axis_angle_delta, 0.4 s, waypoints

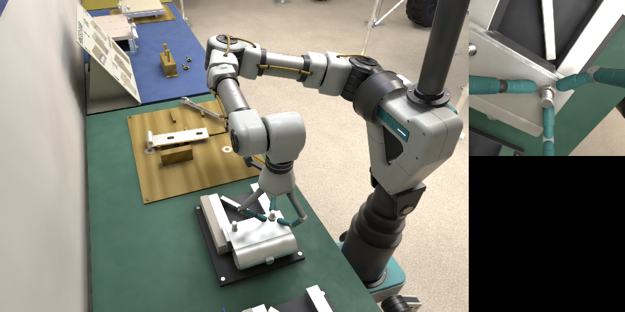R 420 40 40, 0 0 -100, -100 -8 0, 28, tips 0 -20 167, 18 9 167, -17 12 167. Base. Camera 658 510 730, -21 -72 -66, -96 28 0

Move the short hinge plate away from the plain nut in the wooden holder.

position: -0.1 0.0 0.8; rotation: -0.08 0.11 0.99 0.3; gripper: 2.9; thumb: 0.0 -0.1 0.0; index: 0.0 0.2 0.0; middle: -0.2 -0.1 0.1
base: 0.0 0.0 0.0
